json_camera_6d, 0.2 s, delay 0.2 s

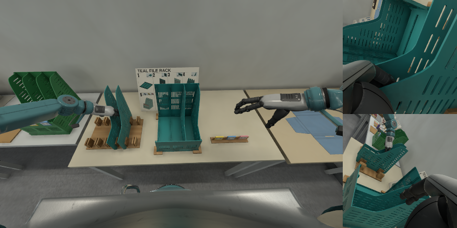R 298 14 418, -15 51 84, -88 -47 13, 96, tips 15 -12 123, 21 106 124, 4 106 125. L -331 1 666, -2 12 99, -100 3 -2, 18, tips 15 -30 124, 22 -63 125, 4 -63 125. Base. Camera 681, 0 -60 -80
{"right": {"position": [0.298, 0.014, 0.418], "rotation": [-0.459, 0.720, -0.521, -0.875, -0.467, 0.126], "gripper": 0.096, "thumb": [0.015, -0.012, 0.123], "index": [0.021, 0.106, 0.124], "middle": [0.004, 0.106, 0.125]}, "left": {"position": [-0.331, 0.001, 0.666], "rotation": [0.028, 0.992, -0.122, -0.999, 0.026, -0.018], "gripper": 0.018, "thumb": [0.015, -0.030, 0.124], "index": [0.022, -0.063, 0.125], "middle": [0.004, -0.063, 0.125]}, "base": [0.000, 0.000, 0.000]}

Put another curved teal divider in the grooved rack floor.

{"right": {"position": [0.298, 0.014, 0.418], "rotation": [-0.459, 0.720, -0.521, -0.875, -0.467, 0.126], "gripper": 0.096, "thumb": [0.015, -0.012, 0.123], "index": [0.021, 0.106, 0.124], "middle": [0.004, 0.106, 0.125]}, "left": {"position": [-0.332, 0.002, 0.674], "rotation": [0.028, 0.992, -0.119, -0.999, 0.026, -0.021], "gripper": 0.009, "thumb": [0.015, -0.035, 0.124], "index": [0.022, -0.058, 0.125], "middle": [0.004, -0.058, 0.125]}, "base": [0.000, 0.000, 0.000]}
